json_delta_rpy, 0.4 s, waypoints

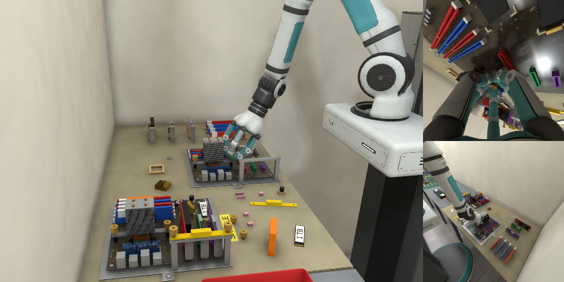R 411 -198 847, 51 13 -85, -7 99 11, 12, tips 0 -10 145, 9 -6 144, 13 3 145, -11 15 147, -12 -5 147. Base. Camera 681 845 1332, -18 -91 -38, -98 19 1

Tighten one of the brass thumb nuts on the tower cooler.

{"arm": {"position": {"x": -0.8, "y": 3.0, "z": 1.8}, "rotation": {"roll": 15.8, "pitch": 8.2, "yaw": -27.6}, "grip": 0.00, "thumb": {"thumb_x": 1.0, "thumb_y": 5.3, "thumb_z": -3.6}, "index": {"index_x": -7.0, "index_y": 6.0, "index_z": -5.0}, "middle": {"middle_x": -13.0, "middle_y": 0.0, "middle_z": -4.0}, "ring": {"ring_x": 4.0, "ring_y": -11.0, "ring_z": -7.0}, "little": {"little_x": 12.4, "little_y": 5.0, "little_z": -8.3}}, "base": {"forward": 0.2, "left": 0.1, "turn_left": 0.0}}
